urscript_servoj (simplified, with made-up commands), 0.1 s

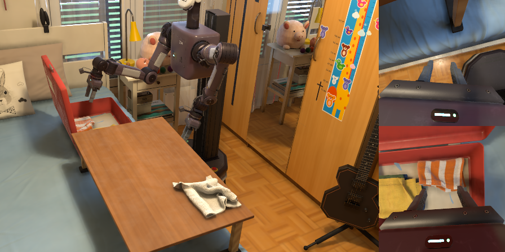R joints 27 -1 -10 90 -4 -96 15, 621 -144 751, 35 0 -94, -1 -100 0, 71. L joints -28 120 -50 143 20 -33 79, 252 340 668, 42 0 -91, -31 -94 -15, 40. Torso joints 565. Base. Camera 1144 1886 1751, -44 -75 -49, -88 48 6
right: servoj([0.4637, -0.0237, -0.1805, 1.5726, -0.0679, -1.6820, 0.2549])
right: rq_move(90)
left: servoj([-0.4958, 2.0981, -0.8738, 2.4947, 0.3426, -0.5814, 1.3722])
left: rq_move(162)
set_torso([0.565])
set_base([0.000, 0.000, 0.0000])

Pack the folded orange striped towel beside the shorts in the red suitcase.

right: servoj([0.4824, -0.0293, -0.2033, 1.5178, -0.0604, -1.6655, 0.2699])
right: rq_move(120)
left: servoj([-0.4956, 2.0980, -0.8725, 2.4938, 0.3403, -0.5806, 1.3741])
set_base([0.000, 0.000, -0.0002])
